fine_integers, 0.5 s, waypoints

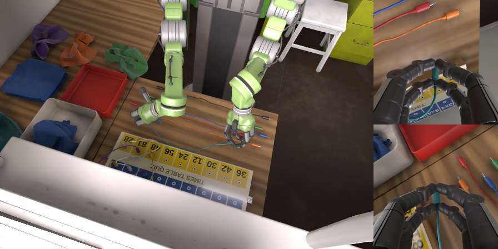R 483 -215 94, -9 -63 -77, -87 42 -25, 0, tips 18 -5 146, 18 7 146, -18 11 148, -18 -7 147. L 476 182 108, 24 16 -96, 32 92 24, 0, tips 18 5 146, 18 -8 146, -18 -10 147, -18 8 146. Base. Camera 911 99 942, -46 -13 -88, -30 95 2
48339,-21482,9429,12935,-22791,7486,0,1834,-517,14643,1842,735,14632,-1842,1111,14754,-1842,-687,14710,47623,18215,10845,5119,28693,3047,0,1834,528,14606,1842,-761,14620,-1842,-1029,14681,-1842,825,14645,0,0,0

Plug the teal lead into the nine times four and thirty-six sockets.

48046,-18259,14228,8869,-29961,4455,5,1834,-180,14505,1842,255,14421,-1842,377,14486,-1842,14,14436,47910,18590,14734,2551,27558,1499,0,1834,275,14467,1842,-364,14477,-1842,-413,14372,-1842,291,14414,-14,4,-1
